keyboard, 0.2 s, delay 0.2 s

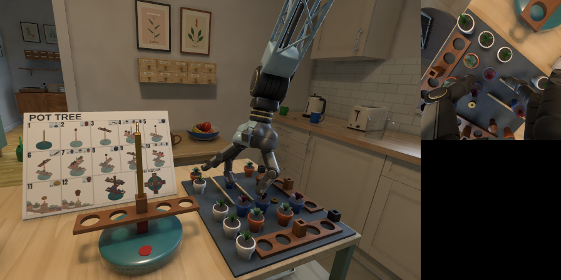R 114 286 535, -15 98 -16, -84 -4 54, 63, tips 0 -44 176, 30 123 159, 0 42 178, -30 124 157. Camera 399, 2 29 96, 100 -5 0

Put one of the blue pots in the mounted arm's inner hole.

> f2
